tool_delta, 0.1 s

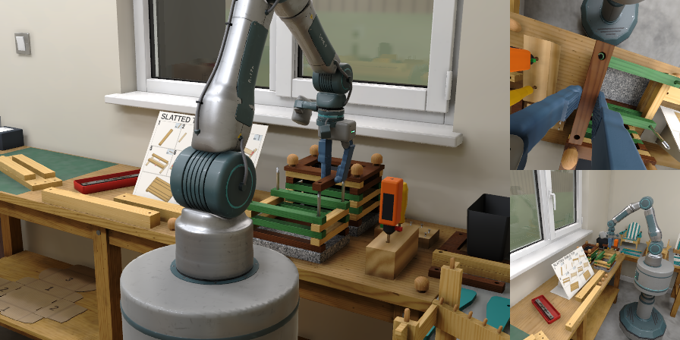R 183 449 1565, -1 100 0, -84 -1 54, 22. Base. Camera 647, 0 27 96, 100 0 0

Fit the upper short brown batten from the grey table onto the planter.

R500500504500500500489 B500500500
